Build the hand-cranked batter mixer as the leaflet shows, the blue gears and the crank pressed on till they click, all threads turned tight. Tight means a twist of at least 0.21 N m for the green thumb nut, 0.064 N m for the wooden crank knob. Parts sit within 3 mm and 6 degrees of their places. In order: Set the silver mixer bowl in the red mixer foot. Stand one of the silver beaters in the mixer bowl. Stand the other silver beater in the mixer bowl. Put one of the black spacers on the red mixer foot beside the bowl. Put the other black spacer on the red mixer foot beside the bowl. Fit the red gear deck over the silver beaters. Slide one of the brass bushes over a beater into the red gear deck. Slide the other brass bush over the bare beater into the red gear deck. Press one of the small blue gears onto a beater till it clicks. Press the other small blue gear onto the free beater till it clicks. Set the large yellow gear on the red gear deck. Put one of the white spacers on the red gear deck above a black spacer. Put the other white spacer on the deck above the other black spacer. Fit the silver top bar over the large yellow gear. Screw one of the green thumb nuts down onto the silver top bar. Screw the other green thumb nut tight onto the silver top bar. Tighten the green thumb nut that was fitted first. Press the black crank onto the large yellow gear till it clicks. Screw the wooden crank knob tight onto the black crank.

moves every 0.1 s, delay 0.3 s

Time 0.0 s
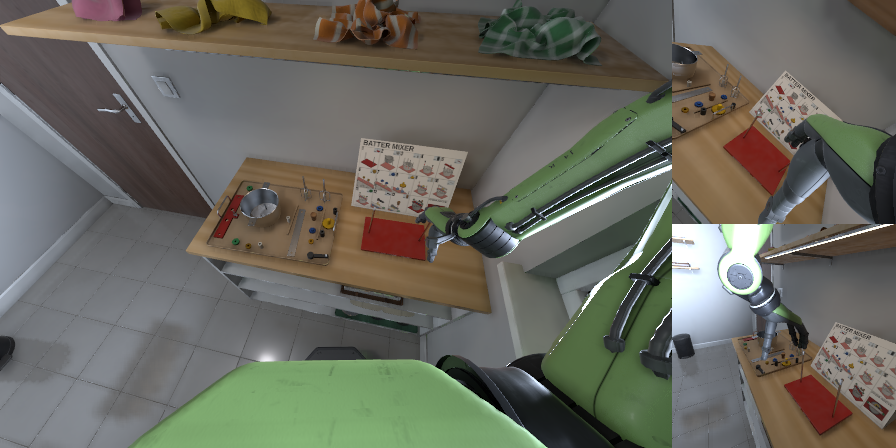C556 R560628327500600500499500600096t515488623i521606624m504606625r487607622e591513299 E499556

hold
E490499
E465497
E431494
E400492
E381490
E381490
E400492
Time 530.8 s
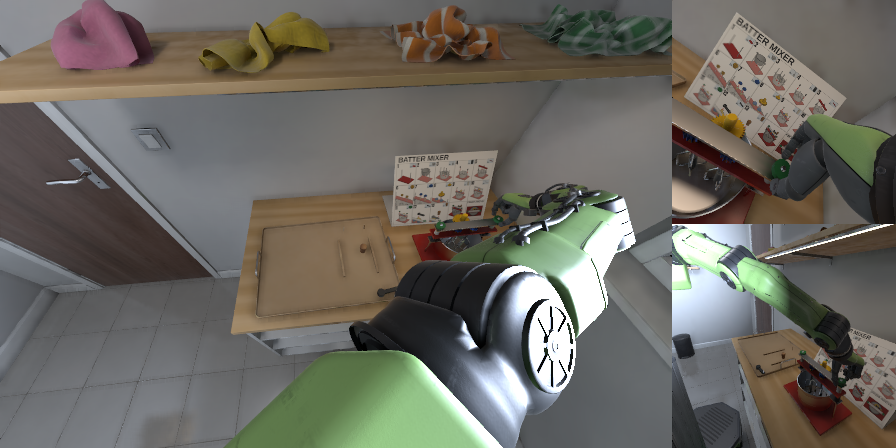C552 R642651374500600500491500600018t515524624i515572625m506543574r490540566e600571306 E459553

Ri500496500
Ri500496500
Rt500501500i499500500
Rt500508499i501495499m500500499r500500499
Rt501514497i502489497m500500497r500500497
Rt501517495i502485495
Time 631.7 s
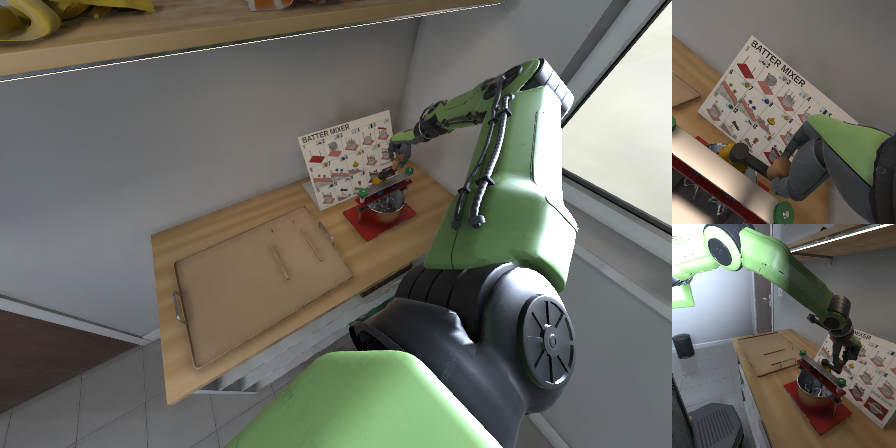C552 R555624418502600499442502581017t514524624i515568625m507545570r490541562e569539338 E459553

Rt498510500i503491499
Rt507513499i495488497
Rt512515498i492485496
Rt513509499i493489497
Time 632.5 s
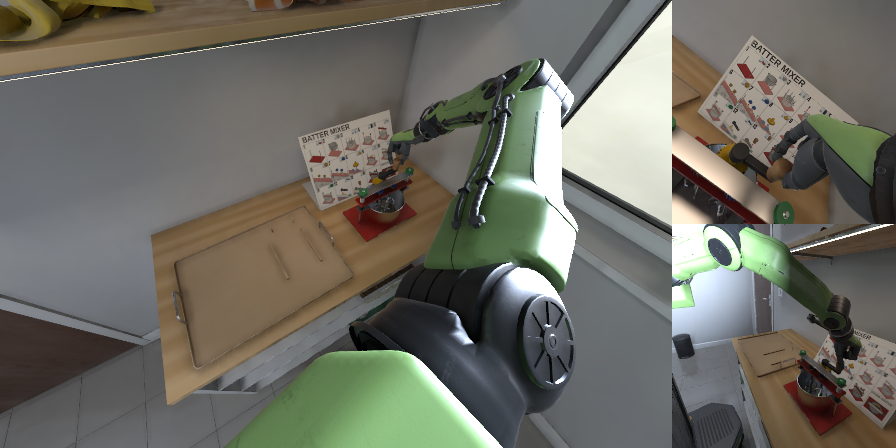C552 R555624418502600499442502581001t501535624i528558625m507545570r490541562e569539338 E459553

Rt513513496i493489495
Rt513514495
Ri496487495
Rt510516495i498486495
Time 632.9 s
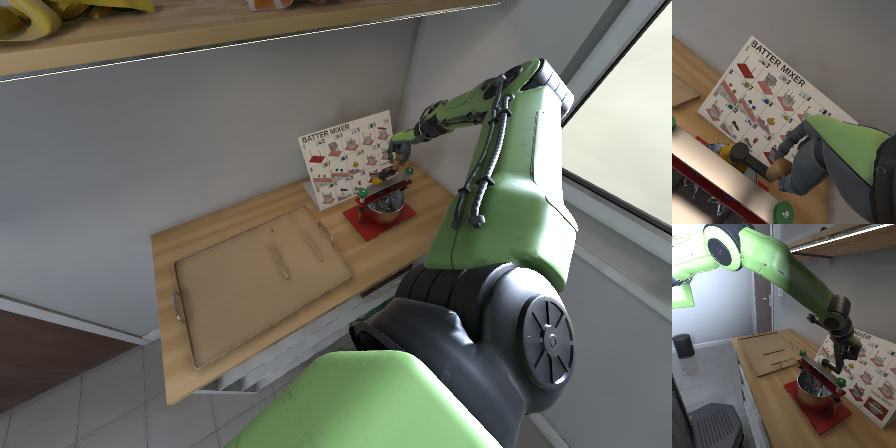C552 R555624418502600499442502581008t505530624i524561625m507545570r490541562e569539338 E459553

Rt503499500i497502500
Rt500496500i498505500
Rt499495500i500505500
Rt496497500i504503500
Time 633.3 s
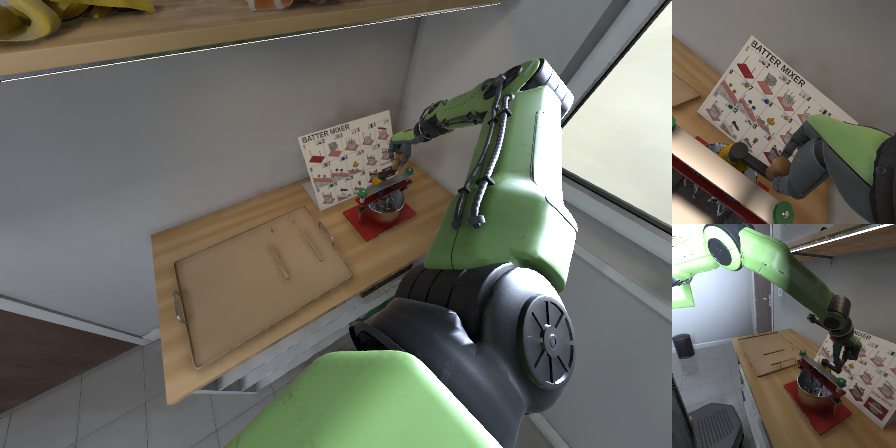C552 R555624418502600499442502581011t514528624i517564625m507545570r490541562e569539338 E459553

Rt490501500i510499500
Rt485506500i514495500
Rt486508500i513492500
Rt494509499i506492499
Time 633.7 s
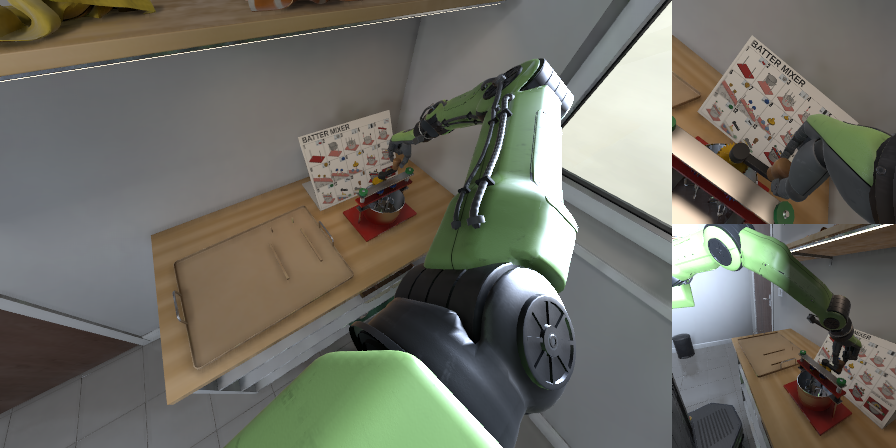C552 R555624418502600499442502581018t513523624i516569625m507545570r490541562e569539338 E459553

Rt504512499i497489498
Rt511515498i492486496
Rt514509500
Rt513508499i494489496
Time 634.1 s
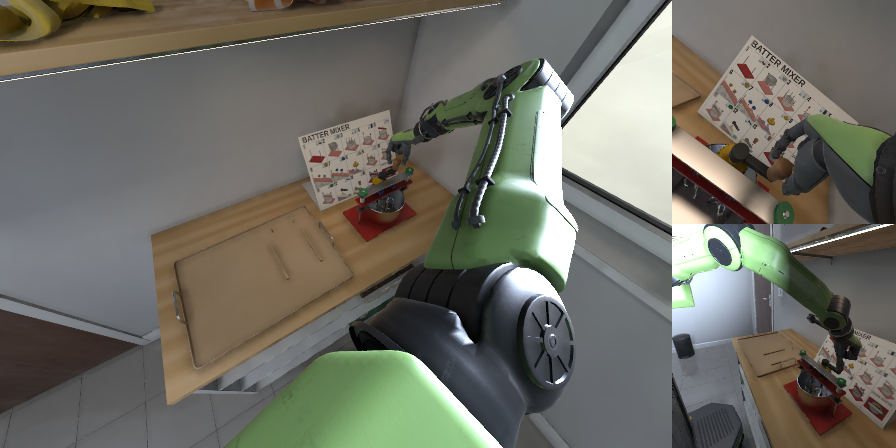C552 R555624418502600499442502581008t497530624i532561625m507545570r490541562e569539338 E459553

Ri494489496
Rt512510497i493489495
Rt513511497i493489495
Rt513512496i493489495
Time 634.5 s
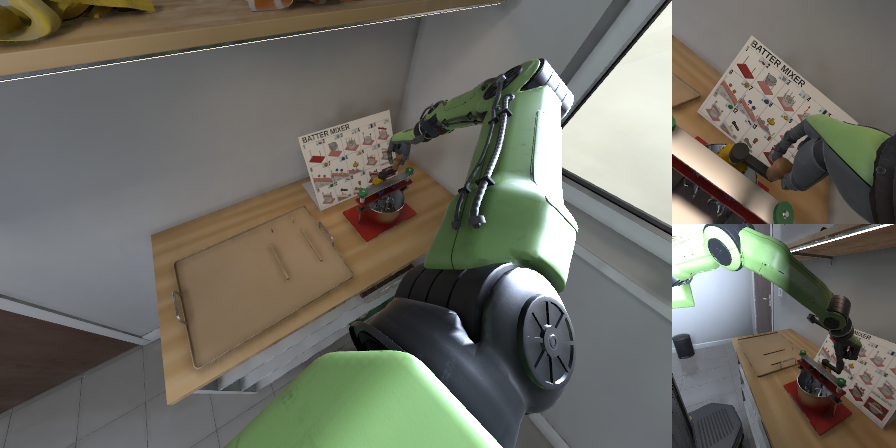C552 R555624418502600499442502581004t502533625i529559625m507545570r490541562e569539338 E459553

Rt513514496i494488495
Rt512515495i495487495
Rt511516495i497486495
Rt504500500i496501500
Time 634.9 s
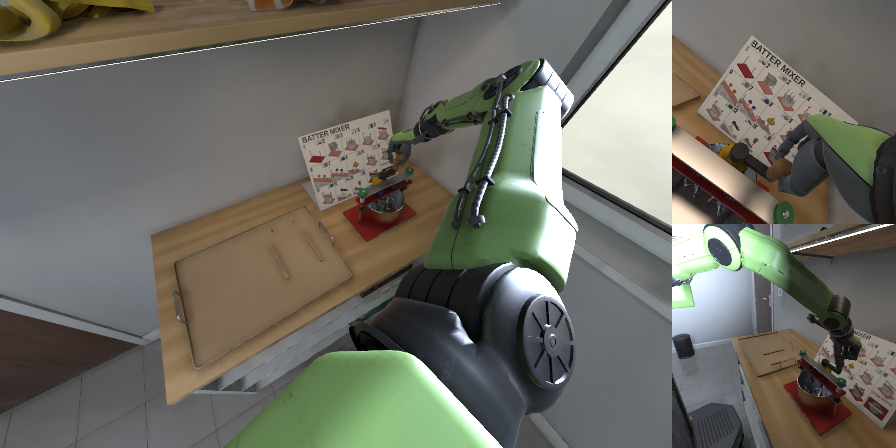C552 R555624418502600499442502581009t506529624i523562625m507545570r490541562e569539338 E459553

Rt502498500i498504500
Rt501496500i499505500
Rt499497499i502504499
Rt492499500i507501500
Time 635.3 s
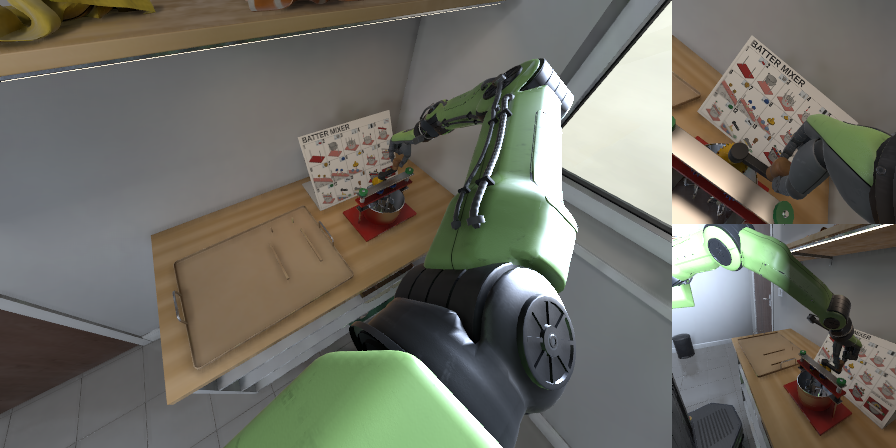C552 R555624418502600499442502581012t514527624i516564625m507545570r490541562e569539338 E459553

Rt486504500i512497500
Rt485508500i514493500
Rt490509500i509492500
Rt500511500i501490499
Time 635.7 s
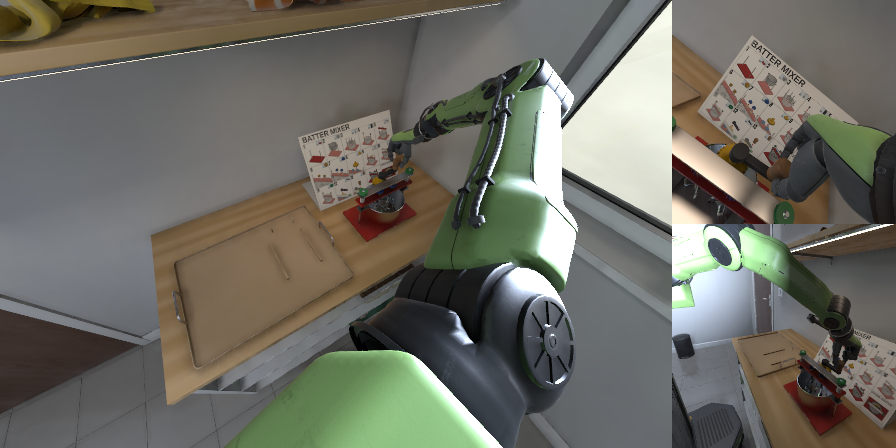C552 R555624418502600499442502581018t512523624i518569625m507545570r490541562e569539338 E459553

Rt509513499i494487497
Rt512514498i492485495
Rt513508499i493489496
Rt513507499
